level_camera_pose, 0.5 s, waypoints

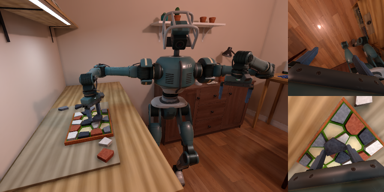R -279 382 695, 6 100 -2, -31 0 -95, 67. L 467 277 683, 0 100 1, -90 0 43, 110. Base. Camera 462, 0 36 93, 100 1 0
R430595424506600498469500405067 L617569421500600501410500543110 B500500500

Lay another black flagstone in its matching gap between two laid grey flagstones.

R441598419507600500492501400059
